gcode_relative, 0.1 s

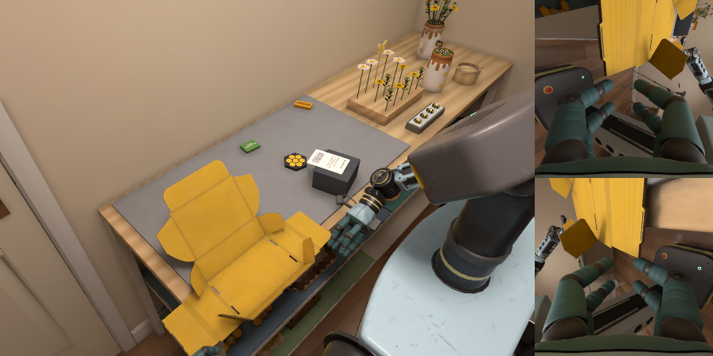R 327 -211 13, 0 86 -50, 0 -50 -86, 26, tips 19 -21 131, 19 21 131, -19 20 131, -19 -21 131. L 328 214 14, -1 -87 -50, 0 -50 87, 25, tips 19 21 131, 19 -21 131, -19 -21 131, -19 21 131. Base. Camera 40 360 846, 51 -52 -69, -72 -70 0

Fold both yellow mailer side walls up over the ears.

T1 G91 G1 X8.5 Y0.3 Z-0.8 A0.0 B0.0 C0.0 S17.9
T2 G91 G1 X8.5 Y-0.3 Z-0.2 A0.0 B0.0 C0.0 S15.5
